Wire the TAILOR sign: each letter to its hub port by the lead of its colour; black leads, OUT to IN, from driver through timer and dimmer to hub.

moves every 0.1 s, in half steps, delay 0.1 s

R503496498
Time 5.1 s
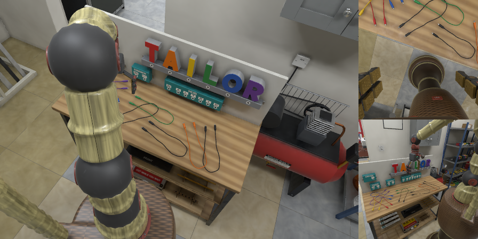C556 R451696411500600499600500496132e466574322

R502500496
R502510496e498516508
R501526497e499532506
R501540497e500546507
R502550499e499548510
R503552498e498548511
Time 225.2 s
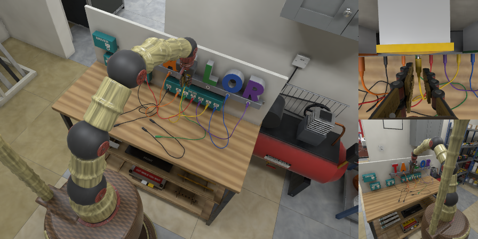C556 R527742470508598519592500461018e471630374

R500504497519504491500
R500502497515504493500
hold
hold
R500500500500498500482
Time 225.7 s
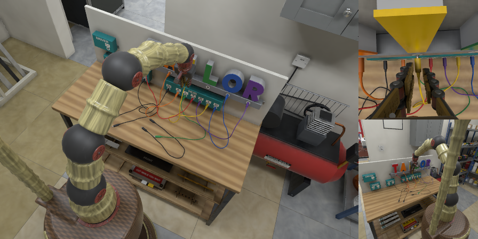C556 R527743470513595527591500458018e469628371

hold
hold
hold
hold
R500496497
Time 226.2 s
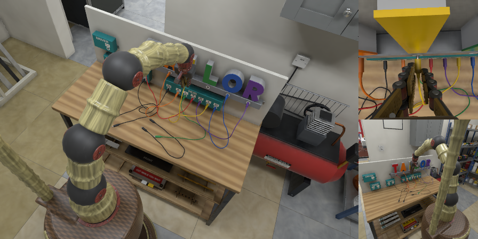C556 R527743470513595527591500459011e469628371

hold
hold
hold
hold
R500492500489500505500
R500488500480500511500
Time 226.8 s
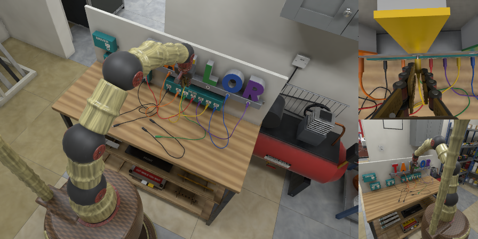C556 R527742470512596525591500459011e469629372

R502490501484500508500
R502496501495500504500
hold
hold
hold
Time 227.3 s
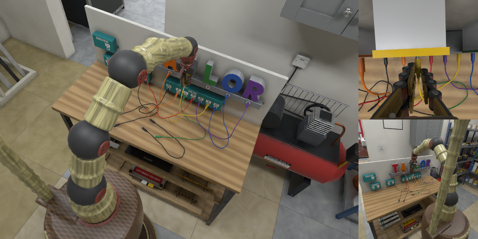C556 R527742470507598518591500459011e471631375

hold
R502496501498500499500
R504494505
R504494508
R506494509
R506494512
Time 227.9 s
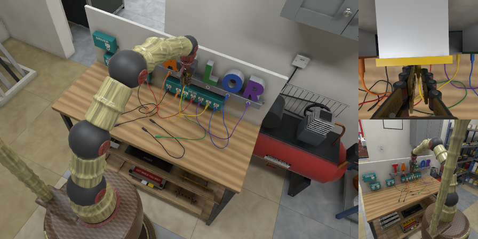C556 R527741470507598516591500459011e472631376

R508494516
R509494519
R511494520
R508494516
R507492517507502497500
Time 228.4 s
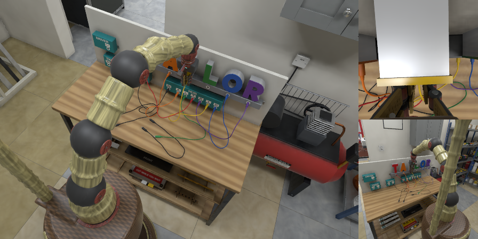C556 R527741472507599515591500459011e473633379

R509492519
R508492520508500496500
hold
R507492517
hold
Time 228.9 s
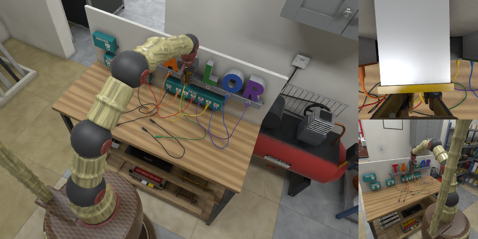C556 R528742473507599515591499459011e473634379

hold
R503492507510502497500
R500492500512502496511
R498490499
hold
hold
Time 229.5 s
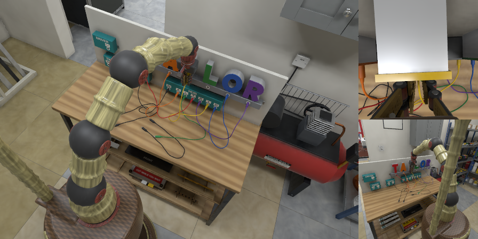C556 R528742473508598519591500459011e472632377

R498490499
hold
R497492493
R492478480
R485464462501498498500
